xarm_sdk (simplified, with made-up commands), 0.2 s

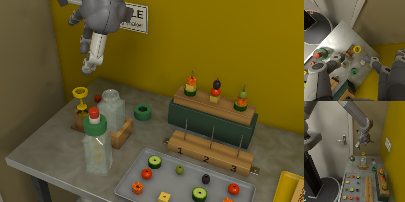R 611 104 1112, -9 38 -92, 73 65 20, 52, tips 0 -39 176, 30 122 160, 0 36 178, -30 122 160. Base. Camera 58 -377 1500, 71 38 -59, 49 -87 2
arm.set_servo_cartesian([611.1, 103.8, 1112.5, 167.8, -19.7, 136.0])
arm.set_gripper_position(292)
arm.move_thumb(0.0, -39.2, 175.6)
arm.move_index(30.3, 121.9, 159.6)
arm.move_middle(0.0, 36.4, 177.6)
arm.move_ring(-30.3, 121.9, 159.6)
base.move(0.0, 0.0, 0.0)

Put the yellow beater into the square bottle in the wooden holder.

arm.set_servo_cartesian([622.2, 128.0, 1089.8, 166.4, -26.6, 123.5])
arm.move_thumb(0.0, -38.9, 175.7)
arm.move_index(30.3, 126.2, 156.3)
arm.move_middle(0.0, 37.4, 177.6)
arm.move_ring(-30.3, 126.2, 156.3)
base.move(-0.2, 0.0, 0.0)
